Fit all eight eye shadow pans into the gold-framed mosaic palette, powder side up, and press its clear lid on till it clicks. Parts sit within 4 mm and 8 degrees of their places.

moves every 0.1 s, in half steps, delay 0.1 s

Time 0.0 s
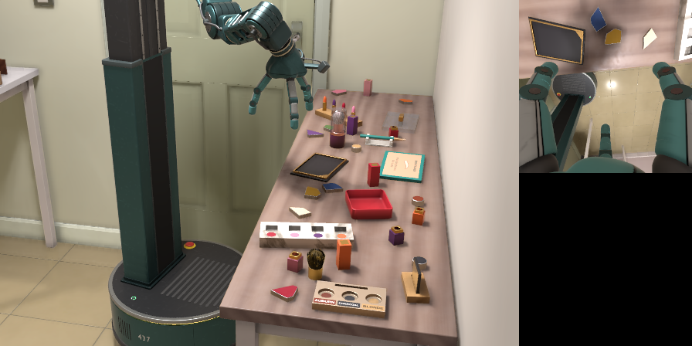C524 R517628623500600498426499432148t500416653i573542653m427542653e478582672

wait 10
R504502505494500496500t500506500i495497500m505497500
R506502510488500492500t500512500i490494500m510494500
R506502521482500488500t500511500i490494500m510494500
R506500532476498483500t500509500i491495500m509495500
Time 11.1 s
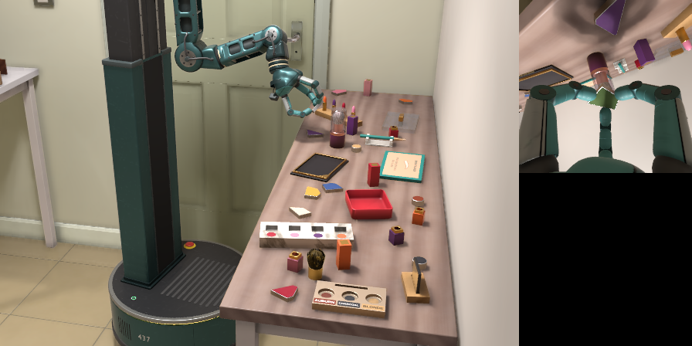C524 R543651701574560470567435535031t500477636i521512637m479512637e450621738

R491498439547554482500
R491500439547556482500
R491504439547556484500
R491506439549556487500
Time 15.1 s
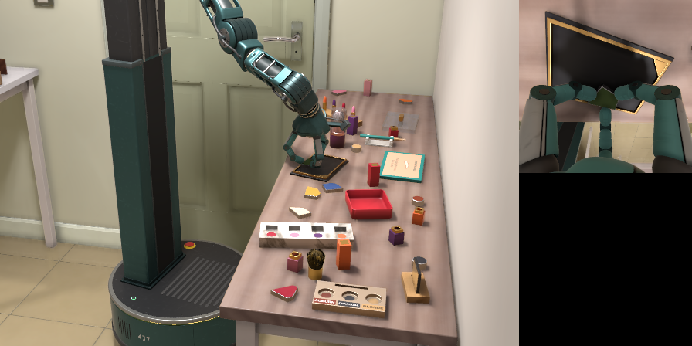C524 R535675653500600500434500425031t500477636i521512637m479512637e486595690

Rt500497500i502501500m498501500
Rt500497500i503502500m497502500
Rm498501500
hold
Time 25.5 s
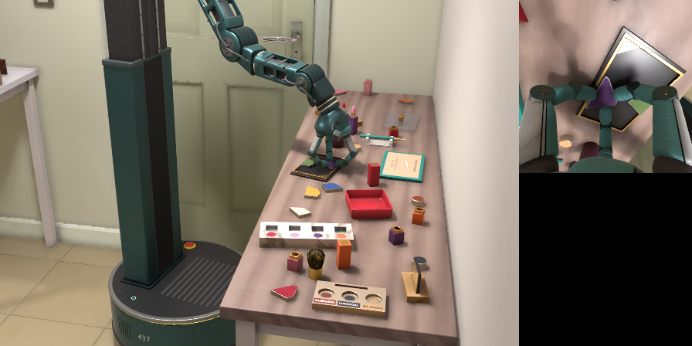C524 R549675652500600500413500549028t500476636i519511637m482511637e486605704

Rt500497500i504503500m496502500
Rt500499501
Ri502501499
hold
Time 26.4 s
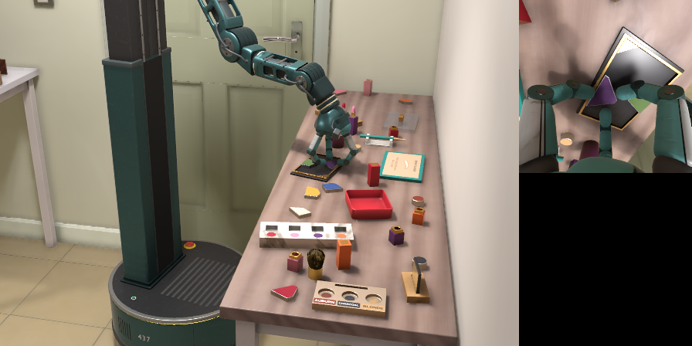C524 R549673652501600499413501549039t500472637i524514637m476514637e486605704

R496472506481488479500t500483515i512507513m488507513
R494468507475484473500t500484512i514508511m487508511
R490464508471482470500m491505505
R489460511469480471500
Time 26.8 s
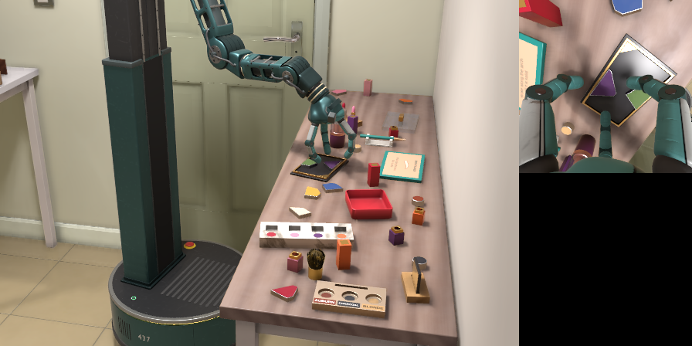C524 R549666652518597485410522539078t500452652i540523651m460523652e477612712

R488458513466478473500
R483458517465478477500
R479462519469480480500
R477470524472480483500
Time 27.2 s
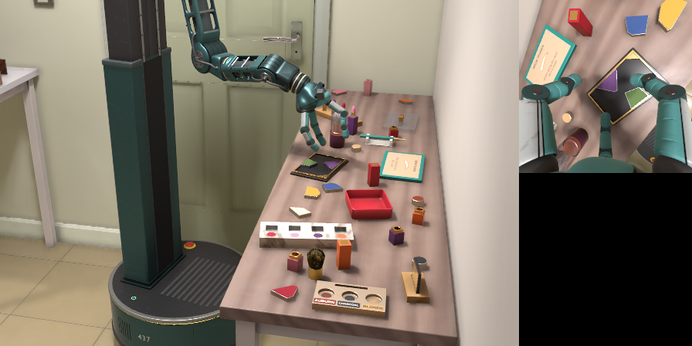C524 R546657655539586467412546516084t500450653i544525653m457525652e464618723

R476478527476482488500
R479490523483488494500
R485500517490492497500
R493502509496496500500
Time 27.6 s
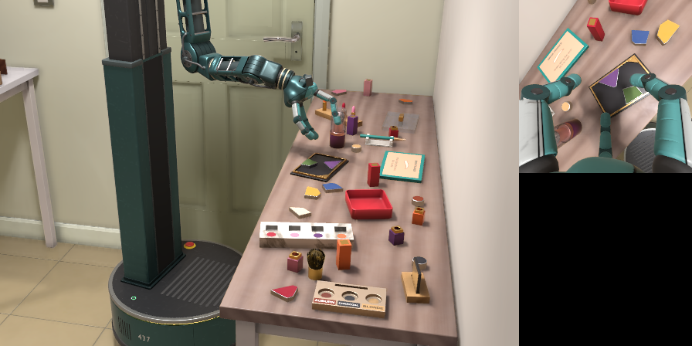C524 R542653660549577459415553498084t500450653i544525653m457525652e455620732

hold
hold
R500502500
hold
B501500497
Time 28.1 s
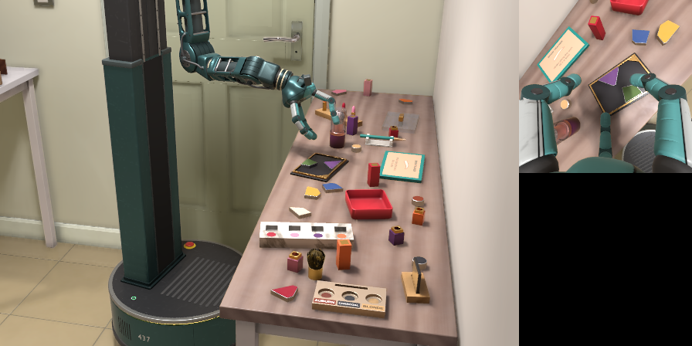C524 R541653661550576458415553497084t500450653i544525653m457525652e453621733

B502500491
B504500483
B506500475
R499500498 B508500469
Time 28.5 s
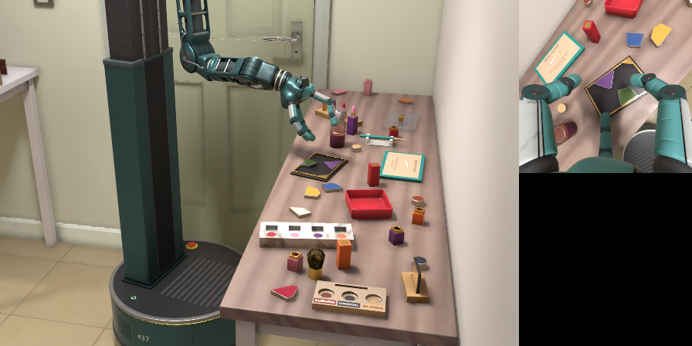C524 R539653657548576457415553500084t500450653i544525653m457525652e454621732

B510500463
R499500498 B512500457
B513499451
B514499445
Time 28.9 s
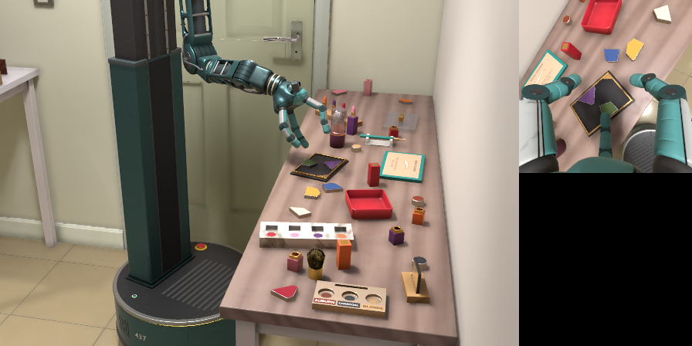C524 R532653642543576451416553509084t500450653i544525653m457525652e456621728

B515499441
R499500498 B517499436
B518499432
B519499427
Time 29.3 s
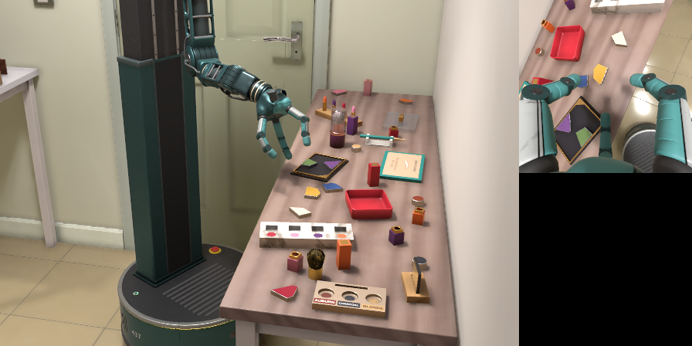C524 R517653622533576444419553525084t500450653i544525653m457525652e458621721

B520499424
B521498421
B521498418
B522498418
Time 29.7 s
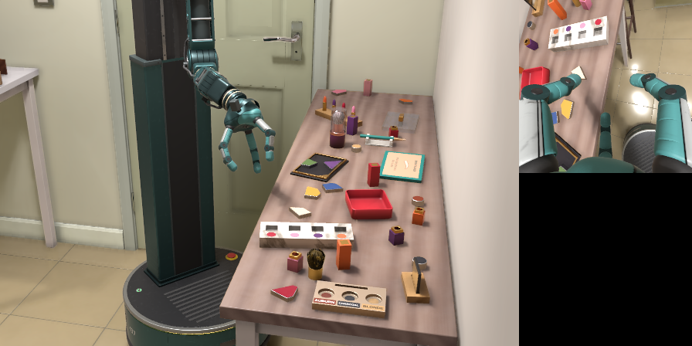C524 R493653601519576438427553543084t500450653i544525653m457525652e459621711

R498500501 B522498417
B522498415
B522498415
B522498417
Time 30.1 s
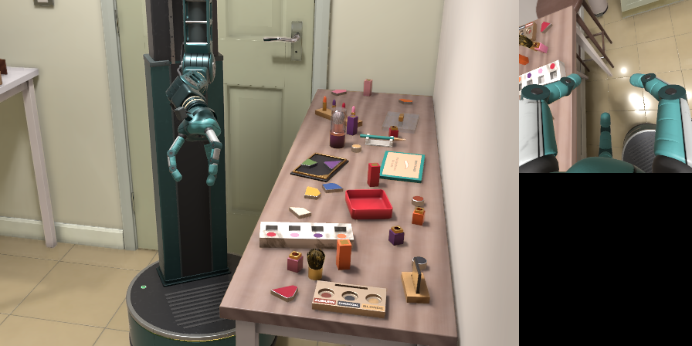C524 R463653585503576435440553560084t500450653i544525653m457525652e457621700

B522498417
B522498419
B521498421
B520498423
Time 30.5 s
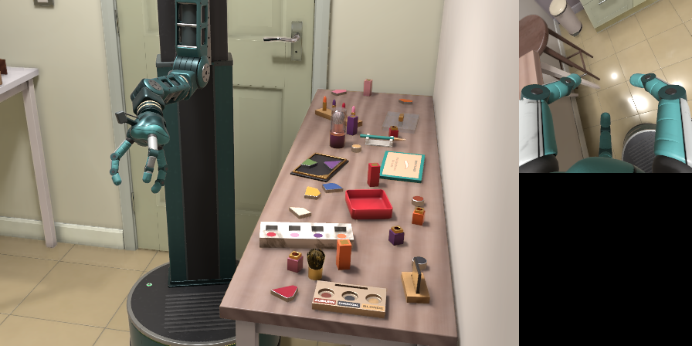C524 R430653577487576437457553573084t500450653i544525653m457525652e453621690

B519498426
B518498431
B517498435
B516498439
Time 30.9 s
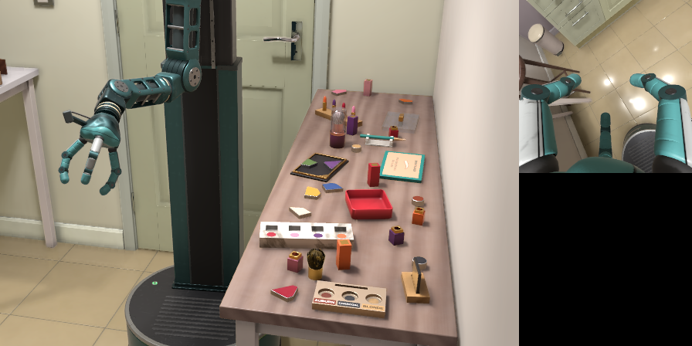C524 R400653577473576441474553581084t500450653i544525653m457525652e447621682

B515499444
B513499450
R502500499 B512499455
B510499460
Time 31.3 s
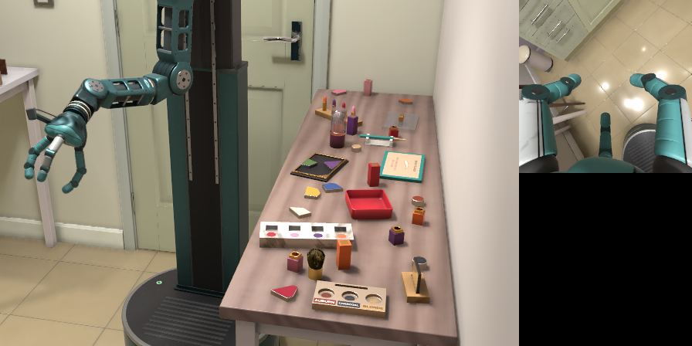C524 R378653581464576446488553584084t500450653i544525653m457525652e442621677

B509499466
B507499473
B505499480
B503499487
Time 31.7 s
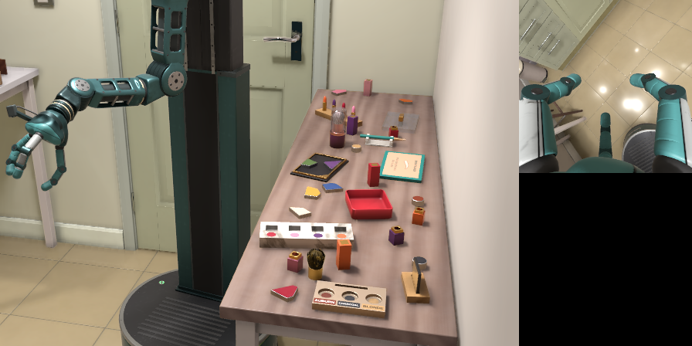C524 R366653585459576450496553585084t500450653i544525653m457525652e438621674

R502498499 B501499492
B503499501
B508499511
B516500525
